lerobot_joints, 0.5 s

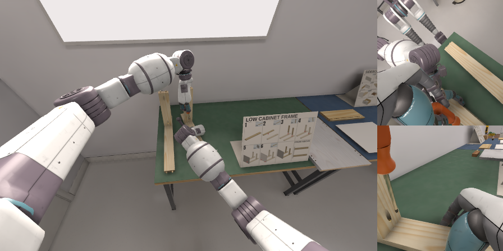R joints 34 5 -39 86 -26 -84 116, 752 -13 820, 50 21 -84, 38 -93 -1, 34, tips 21 20 153, 22 94 155, 9 55 79. L joints 85 21 -73 71 -90 100 48, 762 36 1048, 38 -15 -91, 92 5 38, 10, tips 21 -44 152, 36 -77 156, 8 -72 153. Torso joints 556. Base. Head 2 46. Camera 126 3 1538, 69 3 -72, 4 -100 0
{"right_j1.pos": 33.5, "right_j2.pos": 4.7, "right_j3.pos": -39.2, "right_j4.pos": 85.7, "right_j5.pos": -26.1, "right_j6.pos": -84.1, "right_j7.pos": 116.5, "right_grip.pos": 29, "right_thumb_x.pos": 20.9, "right_thumb_y.pos": 20.5, "right_thumb_z.pos": 152.8, "right_index_x.pos": 21.6, "right_index_y.pos": 94.1, "right_index_z.pos": 154.6, "right_middle_x.pos": 8.7, "right_middle_y.pos": 55.5, "right_middle_z.pos": 79.0, "left_j1.pos": 84.7, "left_j2.pos": 21.2, "left_j3.pos": -72.8, "left_j4.pos": 71.4, "left_j5.pos": -90.2, "left_j6.pos": 99.6, "left_j7.pos": 48.0, "left_grip.pos": 8, "left_thumb_x.pos": 21.4, "left_thumb_y.pos": -44.0, "left_thumb_z.pos": 152.4, "left_index_x.pos": 36.0, "left_index_y.pos": -76.5, "left_index_z.pos": 155.5, "left_middle_x.pos": 7.7, "left_middle_y.pos": -72.3, "left_middle_z.pos": 153.4, "t1.pos": 556.2, "forward.pos": 0.0, "left.pos": 0.0, "turn_left.pos": 0.0, "pan.pos": 2.1, "tilt.pos": 45.9}

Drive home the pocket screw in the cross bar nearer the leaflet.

{"right_j1.pos": 33.5, "right_j2.pos": 4.8, "right_j3.pos": -39.2, "right_j4.pos": 85.7, "right_j5.pos": -25.9, "right_j6.pos": -84.0, "right_j7.pos": 116.4, "right_grip.pos": 16, "right_thumb_x.pos": 22.0, "right_thumb_y.pos": 49.4, "right_thumb_z.pos": 146.2, "right_index_x.pos": 25.9, "right_index_y.pos": 65.4, "right_index_z.pos": 147.5, "right_middle_x.pos": 8.6, "right_middle_y.pos": 54.7, "right_middle_z.pos": 79.6, "left_j1.pos": 75.4, "left_j2.pos": 29.4, "left_j3.pos": -62.3, "left_j4.pos": 82.6, "left_j5.pos": -92.1, "left_j6.pos": 72.4, "left_j7.pos": 100.7, "left_grip.pos": 0, "left_thumb_x.pos": 24.6, "left_thumb_y.pos": -71.0, "left_thumb_z.pos": 141.4, "left_index_x.pos": 31.4, "left_index_y.pos": -58.5, "left_index_z.pos": 149.2, "left_middle_x.pos": 8.3, "left_middle_y.pos": -60.8, "left_middle_z.pos": 147.6, "t1.pos": 556.1, "forward.pos": 0.1, "left.pos": 0.1, "turn_left.pos": 0.0, "pan.pos": 2.1, "tilt.pos": 45.9}
